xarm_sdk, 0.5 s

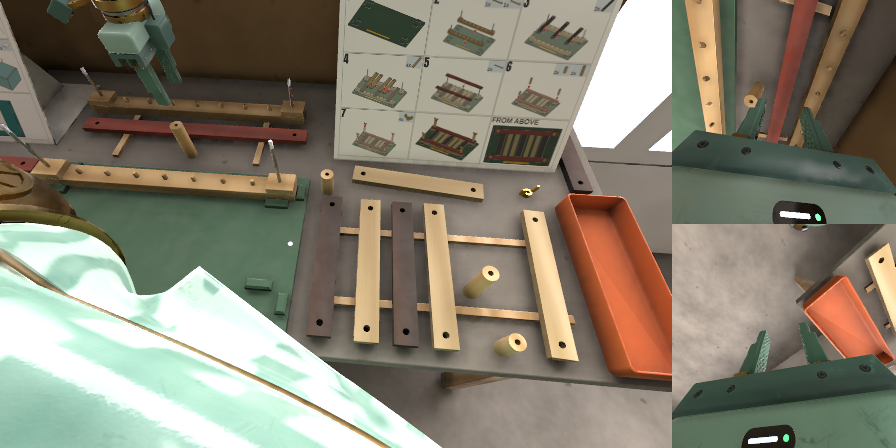R 437 -354 961, 0 0 -100, 0 100 0, 42. L 384 564 935, 1 0 -100, 86 50 1, 48. Base. Head 35 59. Camera 152 39 1285, 42 30 -86, 57 -82 0
right.set_servo_cartesian([436.9, -354.4, 960.8, -180.0, 0.1, -179.9])
right.set_gripper_position(325)
left.set_servo_cartesian([384.4, 564.0, 935.2, 179.2, 0.3, 120.2])
left.set_gripper_position(372)
base.move(0.0, 0.0, 0.0)
head.move(35.1, 58.9)

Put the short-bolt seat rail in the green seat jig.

right.set_servo_cartesian([436.9, -354.5, 960.5, -180.0, 0.0, -180.0])
left.set_servo_cartesian([444.7, 604.6, 890.8, 180.4, -0.1, 120.1])
head.move(34.9, 58.9)
